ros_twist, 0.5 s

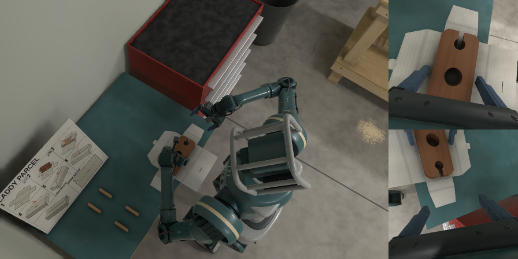R 392 -161 110, 37 32 -87, 89 13 43, 106. L 379 19 34, 8 -50 -86, -99 -15 0, 100. Base. Camera 72 446 1491, 21 -36 -91, -76 -64 8

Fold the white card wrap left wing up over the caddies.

right_twist: {linear: {x: 0.006, y: -0.018, z: -0.074}, angular: {x: -0.36, y: 0.45, z: -0.05}}
right_gripper: {position: 0.063}
left_twist: {linear: {x: -0.029, y: 0.100, z: 0.046}, angular: {x: 0.25, y: 0.06, z: 0.00}}
left_gripper: {position: 0.110}
cmd_vel: {linear: {x: 0.000, y: 0.000}, angular: {z: 0.000}}
